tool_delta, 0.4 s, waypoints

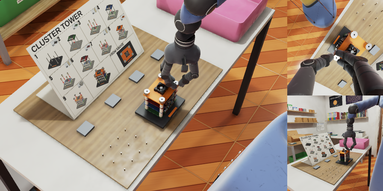R 114 952 818, -4 100 0, -100 -4 5, 6, tips 0 -15 178, 15 10 179, -15 17 180. Camera 1088, 0 78 62, 100 0 0

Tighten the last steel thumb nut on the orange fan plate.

R497501491500502448511t500494499i500507499m500504499
